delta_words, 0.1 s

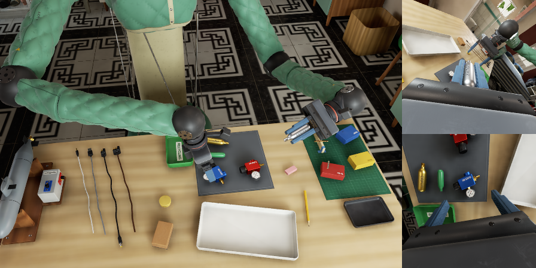R 3 831 596, 22 97 7, 29 0 -96, 98. L 254 739 627, -87 23 -44, -50 -49 71, 21. Camera 920, -1 76 65, 100 2 0

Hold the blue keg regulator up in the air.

R left 4 down 1 near 2 ccw 2 L left 2 up 1 tipaway 0 close 21
